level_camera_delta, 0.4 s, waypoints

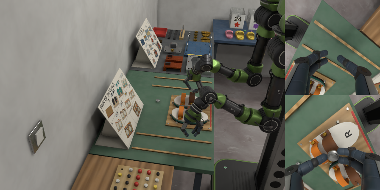R 315 1027 1574, 1 100 0, 76 -1 -65, 21, tips 0 -20 129, 12 19 130, -12 19 130. L 246 1019 1158, 0 100 0, -95 0 -32, 23, tips 0 20 146, 12 -20 146, -12 -19 147. Base. Camera 1139, 0 56 83, 100 0 0

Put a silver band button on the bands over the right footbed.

R500512500500500500498t500501500i500499500m500499500 L500500500500500500501t500500500i500500500m500500500 B500500500
